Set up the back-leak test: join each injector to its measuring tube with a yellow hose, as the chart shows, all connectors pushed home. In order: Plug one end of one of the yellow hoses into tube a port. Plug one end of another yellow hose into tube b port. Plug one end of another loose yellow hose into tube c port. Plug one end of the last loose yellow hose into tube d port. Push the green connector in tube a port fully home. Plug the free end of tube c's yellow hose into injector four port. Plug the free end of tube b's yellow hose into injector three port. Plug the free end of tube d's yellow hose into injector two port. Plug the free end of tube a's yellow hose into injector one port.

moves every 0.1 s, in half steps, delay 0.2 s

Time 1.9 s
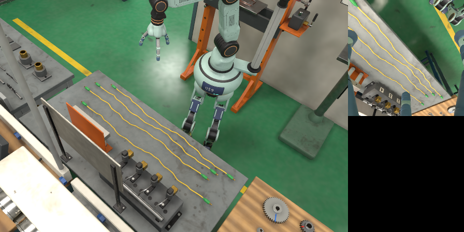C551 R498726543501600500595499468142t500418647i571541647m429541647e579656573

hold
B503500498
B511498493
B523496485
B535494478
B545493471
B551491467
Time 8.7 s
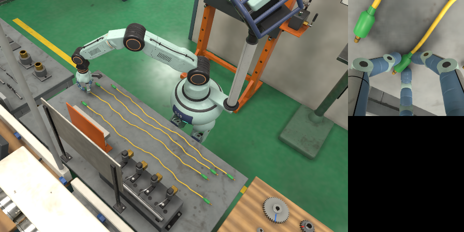C551 R399811541500600500448500415017t500484648i514509648m486509648e472703530

Rm517489490
Ri485489490
Rt500513494i489491493m508491494
hold
hold
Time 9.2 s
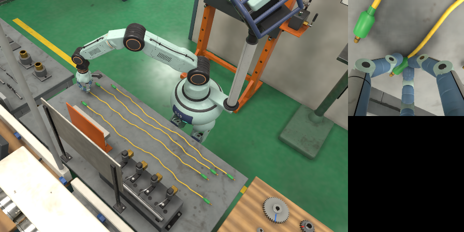C551 R399812541500600500448500415004t500487646i507505645m495507644e472703530

Rt500509496i493495496m505494497
R500492500
R500484500m506494496
R502476498500492500500
R502468498500482500500
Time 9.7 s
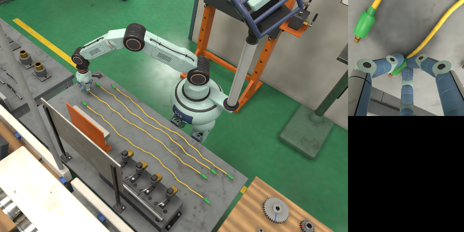C551 R399810541500600500448500415004t500488646i506506645m494506645e473702530

R504466496500472500500
R506466496500464500500
R506468494500466500500
R506472494502470498500
R506480494502478498500
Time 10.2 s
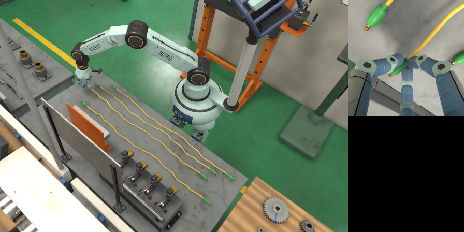C551 R400802541499600500469499405004t500488646i506506645m494506644e476697529

R506486496500486500500
hold
R500496500
hold
hold
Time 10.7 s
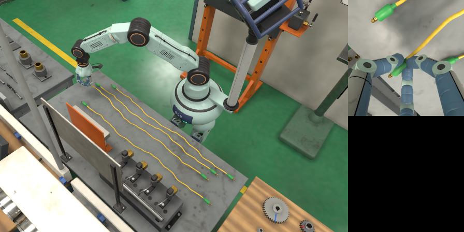C551 R401798540500600500483500402004t500488646i506505644m494506644e478694529

R513498485500494500500
R528494465500486500500
R545488442500472500500
R560484425500458500500
R564482419500448500500t500510495i493494495m507493495
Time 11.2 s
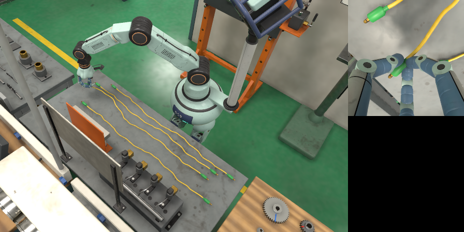C551 R407796532499600500494500400004t500488646i506505644m494506644e482689525

R564482419500444500500
R562484425500444498500t500511494i491493494m509492494
R560484427500442498500t500510495i493494495m507493495
R558484427500442498500
R560484423500442500500t500511494i491493494m509492494
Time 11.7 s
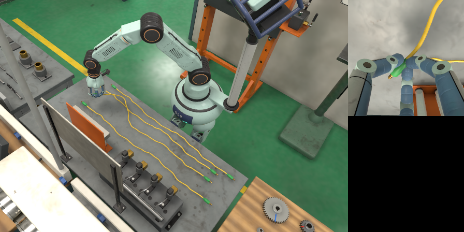C551 R424792511499600500545500410003t500488646i505505644m494506644e494677514

R564484419500442500500t500513494i490492493m511492493
R566482417500446498500t500513493i489492492m511491492
R568482411500454498500
R569484405498464498500t500513493
R561486405498480498500t500512494i491493494m510492494
